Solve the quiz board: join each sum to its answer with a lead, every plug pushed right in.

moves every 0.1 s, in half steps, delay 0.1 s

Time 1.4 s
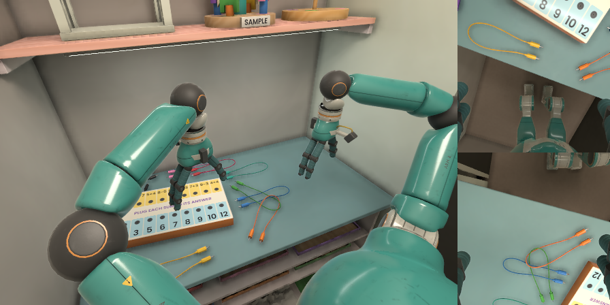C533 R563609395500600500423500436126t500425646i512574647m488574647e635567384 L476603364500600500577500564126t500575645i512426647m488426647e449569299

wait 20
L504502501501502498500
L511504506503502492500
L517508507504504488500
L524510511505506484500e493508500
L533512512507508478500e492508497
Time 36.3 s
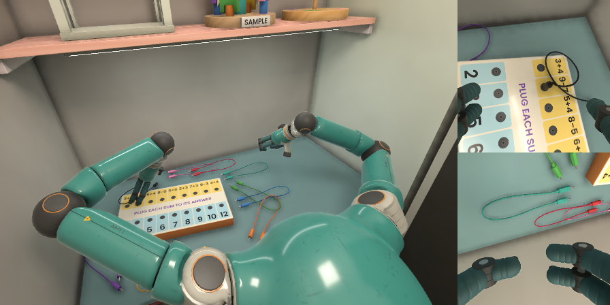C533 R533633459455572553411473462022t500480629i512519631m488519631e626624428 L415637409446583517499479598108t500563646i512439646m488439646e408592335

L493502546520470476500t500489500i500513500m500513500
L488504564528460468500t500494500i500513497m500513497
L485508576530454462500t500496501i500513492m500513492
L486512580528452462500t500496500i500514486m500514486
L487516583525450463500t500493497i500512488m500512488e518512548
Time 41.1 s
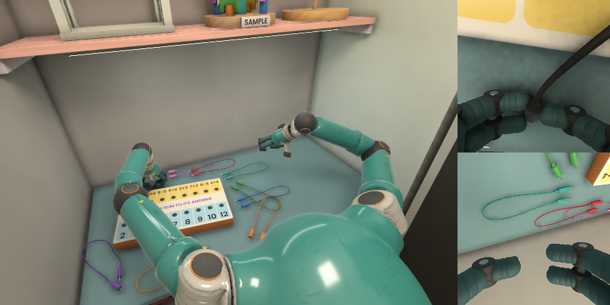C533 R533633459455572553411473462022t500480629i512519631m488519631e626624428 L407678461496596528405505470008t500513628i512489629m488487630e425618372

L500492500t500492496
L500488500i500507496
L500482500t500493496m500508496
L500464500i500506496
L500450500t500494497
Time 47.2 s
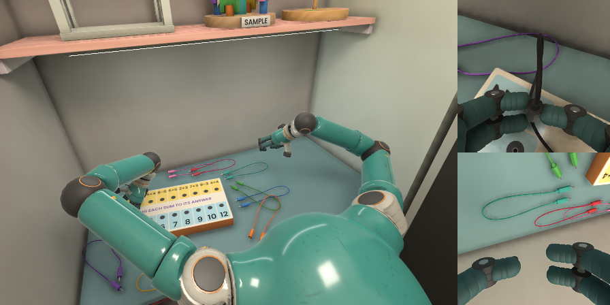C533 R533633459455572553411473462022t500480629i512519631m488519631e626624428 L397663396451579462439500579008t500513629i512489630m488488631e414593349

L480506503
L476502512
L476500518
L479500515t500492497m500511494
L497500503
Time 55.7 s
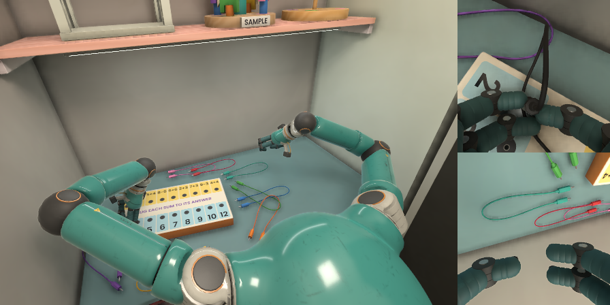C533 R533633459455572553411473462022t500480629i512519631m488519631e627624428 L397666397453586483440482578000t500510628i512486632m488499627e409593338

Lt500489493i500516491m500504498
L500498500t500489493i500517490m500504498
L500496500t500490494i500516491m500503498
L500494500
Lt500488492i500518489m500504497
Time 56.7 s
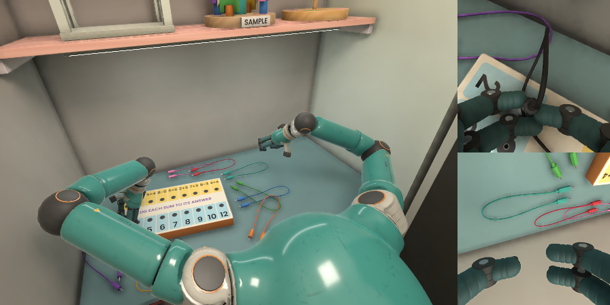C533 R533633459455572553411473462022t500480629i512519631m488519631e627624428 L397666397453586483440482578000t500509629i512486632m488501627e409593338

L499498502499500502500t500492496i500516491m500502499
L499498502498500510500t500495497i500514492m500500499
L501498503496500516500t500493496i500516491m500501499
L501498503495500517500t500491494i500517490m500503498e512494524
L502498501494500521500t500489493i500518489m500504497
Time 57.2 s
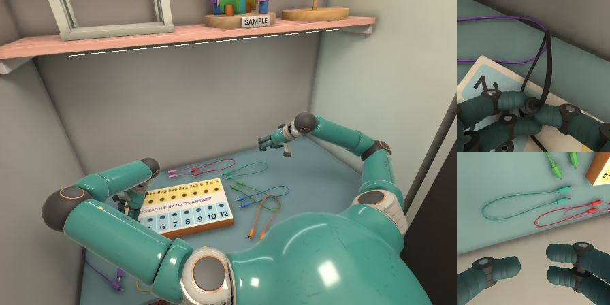C533 R533633459455572553411473462022t500480629i512519631m488519631e627624428 L397665397446582482441479578000t500509629i512486633m488500628e409593340

L502498501492500525500t500488492i500519488m500506496
L502498501492500527500t500487491i500520487m500507495
L500494500495500519500
L500490500t500487492m500506496
hold
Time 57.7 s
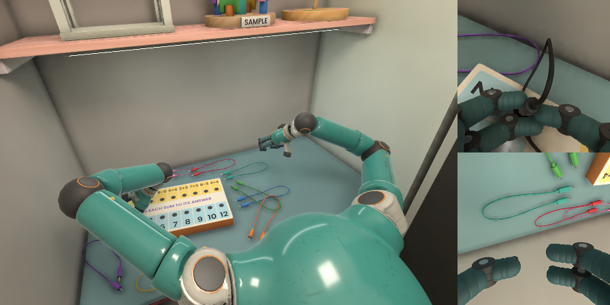C533 R533633459455572553411473462022t500480629i512519631m488519631e626624428 L397664397431568477446472579000t500508629i512486632m488501627e413593348

hold
L500500500
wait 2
L501502503
L503502503
L510502491
L516500476
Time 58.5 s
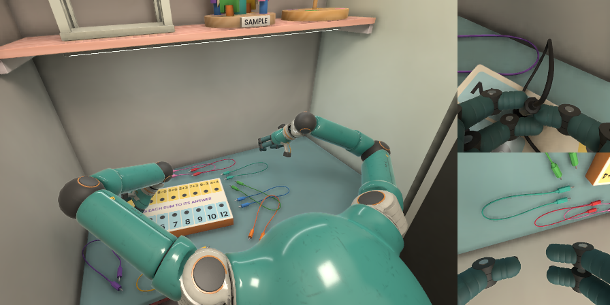C533 R533633459455572553411473462022t500480629i512519631m488519631e626624428 L397663398431569477446472579000t500508629i512486632m488501627e413592348

L517498468i500521487
L512500470e496490483
L503500493i500521486m500506495e501496498
L492500514e505500510
L488502525
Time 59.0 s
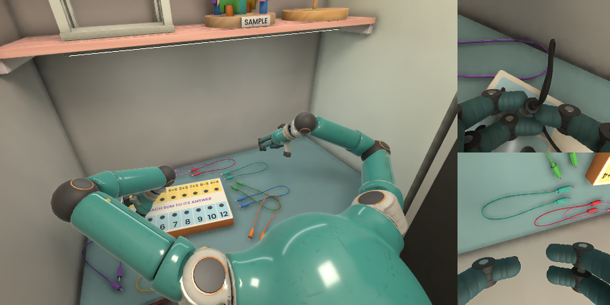C533 R533633459455572553412473462022t500480629i512519631m488519631e626624428 L400663392431569478446472579000t500508629i512486632m488501627e412591345

L489500523
L491500518
L493498512
L498502506
L499506502
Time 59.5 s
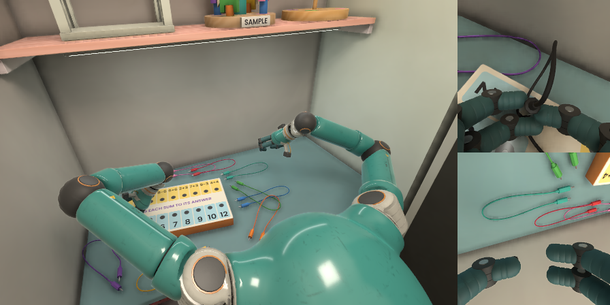C533 R533633459455572553411473462022t500480629i512519631m488519631e627624428 L397663397431569477446472579000t500508629i512486632m488501627e414592348

L498508499501500496500
L498508499503500493500
L498506499505500487500
L498506499505500481500
L496506499506500479500t500490495i500519487m500504497
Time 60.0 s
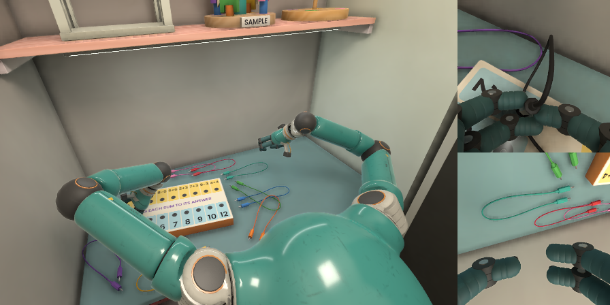C533 R533633459455572553412473462022t500480629i512519631m488519631e627624428 L397665397435573479444473579000t500508629i512486632m488501627e412592346

L496506499506500479500
L498504499507500477500t500488494i500521486m500505496
L500504500506500479500t500487492i500522485m500506495
L500502500505500487500
L502502501i500521485
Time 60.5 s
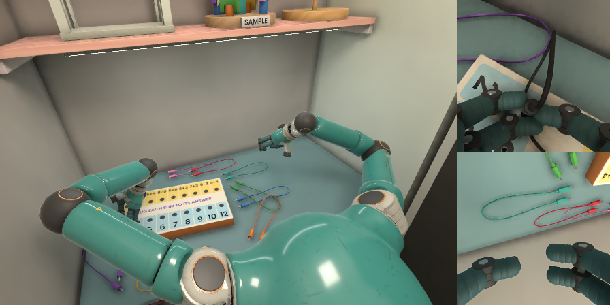C533 R533633459455572553412473462022t500480629i512519631m488519631e627624428 L396666397451585483440480577000t500509629i512486632m488502628e409593338

Li500522485
hold
hold
L504504501495502502500
L504508501491502507500
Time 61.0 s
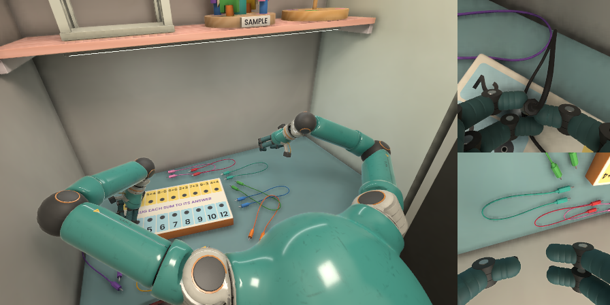C533 R533633459455572553411473462022t500480629i512519631m488519631e627624428 L396666397452586484439481577000t500509629i512486632m488502627e408593337

L502514501493500506500
L502518501
L502522501
L502524501
L503522499t500485490i500518491
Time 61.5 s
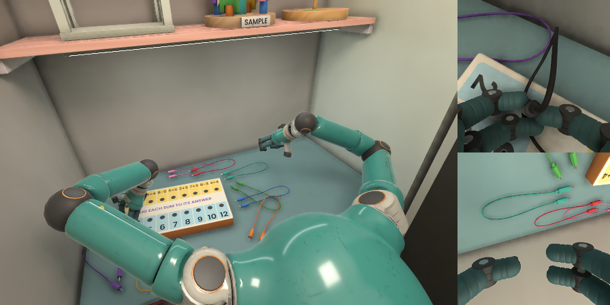C533 R533633458455572553412473462022t500480629i512519631m488519631e627624428 L396668397449584481440482578000t500509628i512487631m488502627e409594341

Lt500488493i500514494m500504497
L502510501t500496498i500505498m500501499
L502500501t500501500i500499499m500499500
L502496501t500503500i500498499m500498500
L502490501t500504500i500497499m500496500
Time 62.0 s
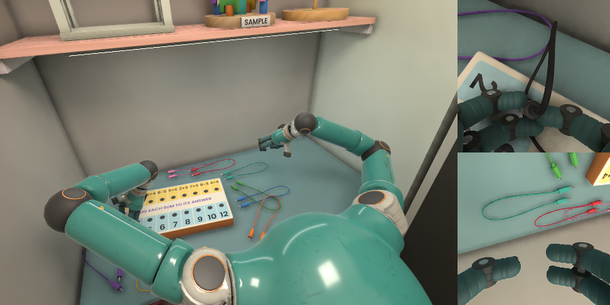C533 R533633459455572553411473462022t500480629i512519631m488519631e627624428 L396669397450584481440482578000t500510628i512486632m488501627e409594341

L502480501t500504500i500497499m500495500e505484498
L501474498499500504500t500512501i500489499m500483502e505484498
L504476495495500519500t500517502i500485499m500478503
L507480492492500538500t500513502i500490500
L510484491489500545500i500496500m500485502
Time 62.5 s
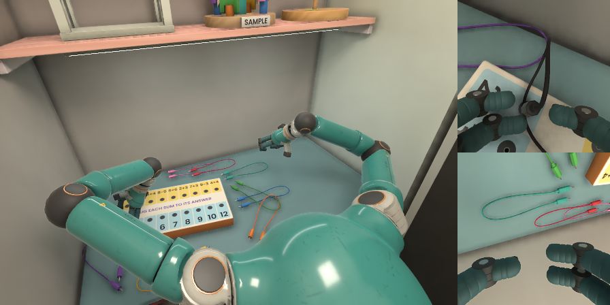C533 R533633459455572553411473462022t500480629i512519631m488519631e626624428 L397664396442578479442478579030t500525630i512473630m488483629e411592341

L511486489490500543500
L507492494494500526500
Lt500500499
hold
L501500498
hold
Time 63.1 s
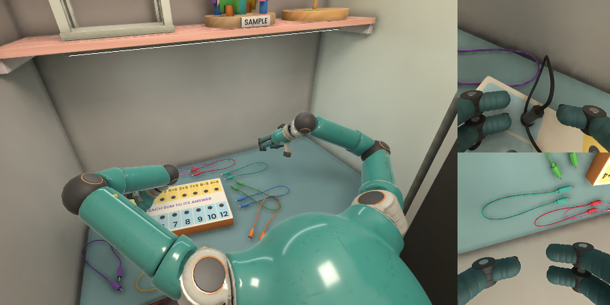C533 R533633459455572553411473462022t500480629i512519631m488519631e626624428 L398660395424560475449469580040t500529629i512471631m488472630e414591349

L500500500501500498500t500495500i500504500m500504500
L497504503503500486500i500505500m500505500
L495506507506500472500t500495500i500505500m500505500
L493508506509500467500i500505500m500505500
L493508506511500466500i500505500m500505500e484500464
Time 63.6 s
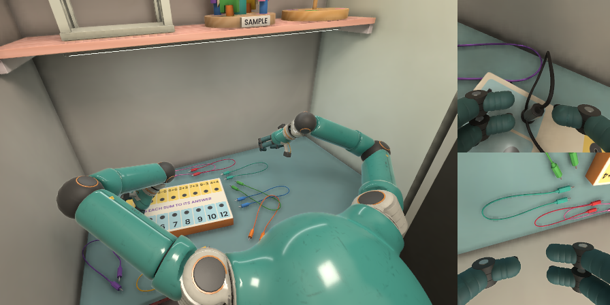C533 R533633459455572553412473462022t500480629i512519631m488519631e626624428 L398661395431569476446473580032t500524629i512476630m488476630e413591346

L495508507511500468500t500498500e486498464
L494508509510500469500t500497500m500502500
L496516505505500481500t500500499
L498522499503500493500t500496497i500505498m500505498
L502516501t500499500i500501500m500501500
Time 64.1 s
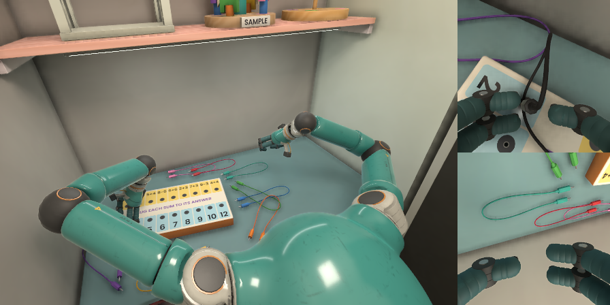C533 R533633459455572553412473462022t500480629i512519631m488519631e627624428 L397665397452586483439482578024t500521629i512480630m488481630e409592338

Lt500496499i500503499m500503499
Lt500500502i500498501m500498501
Lt500497501i500503501m500503501
Lt500496501i500504501m500504501
hold
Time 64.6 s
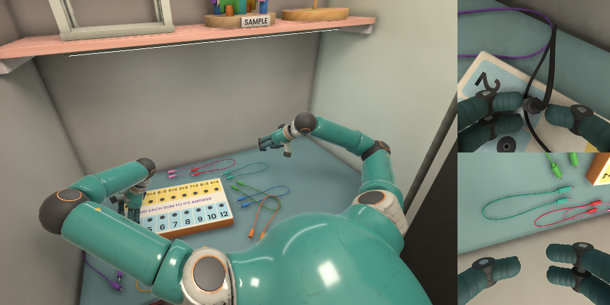C533 R533633459455572553411473462022t500480629i512519631m488519631e627624428 L397667397453587483439482578017t500518629i512483631m488484630e409593338

Lt500496500i500505500m500505500
Lt500497500i500501500m500505500
Lt500497500m500505500
Lt500501500m500505500
Lm500505500
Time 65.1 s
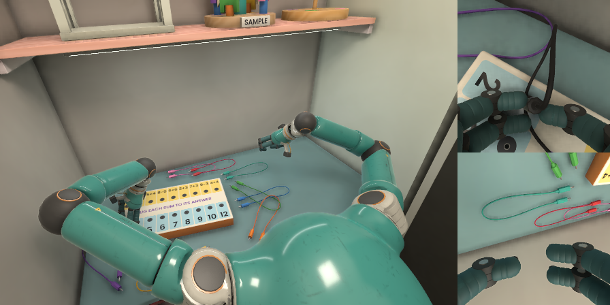C533 R533633459455572553412473462022t500480629i512519631m488519631e626624428 L397667397453587483439482578008t500513630i512486631m488491631e409593338

Lt500497498i500504498m500502498
Lt500491495i500509496m500505496
Lt500487492i500511494m500507494
Lt500492495i500509495m500504497
L500500500t500491495i500512494m500503499
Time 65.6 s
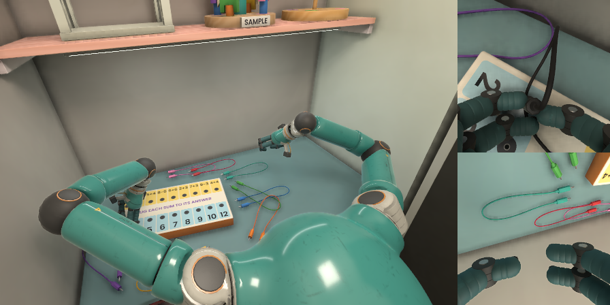C533 R533633459455572553412473462022t500480629i512519631m488519631e626624428 L397667397453587483439482578002t500511628i512486631m488499626e409593338

hold
Lt500491495i500513494m500502500
Lt500490494i500514493m500502499
Li500515493m500503499
Lt500489494i500515492
Li500516492
Lm500503498
Lt500487492i500518490m500505497
Lt500485490i500519489m500506496
L500498500
L500494500i500520488m500506496
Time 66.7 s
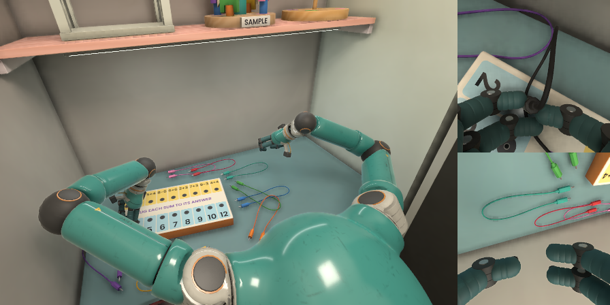C533 R533633459455572553412473462022t500480629i512519631m488519631e627624428 L397666397453587483439482578000t500510629i512486632m488501627e409593338

Lt500485490
hold
hold
L500494500t500485490i500522487m500507496
hold
L502494501
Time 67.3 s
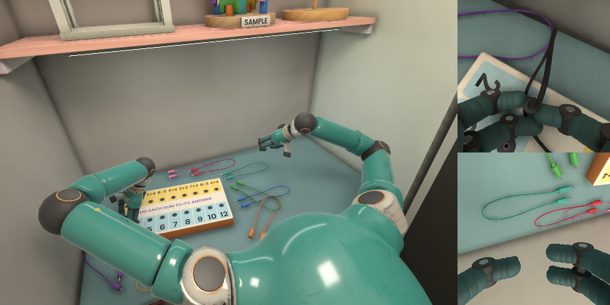C533 R533633459455572553411473462022t500480629i512519631m488519631e626624428 L397666397453587483439482578000t500509629i512485633m488501627e409593338

hold
hold
hold
L499500502
L499502504499500502500
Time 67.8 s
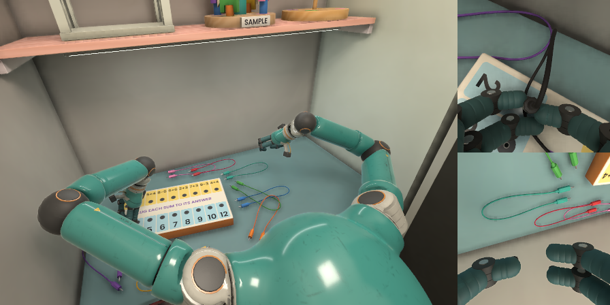C533 R533633459455572553412473462022t500480629i512519631m488519631e626624428 L397665397453587483439482578000t500509630i512486633m488502628e409593338

L501502503498500510500
L501502503496500516500i500523486m500507495
L501500503495500519500
L501500503494500521500
L501500503492500525500
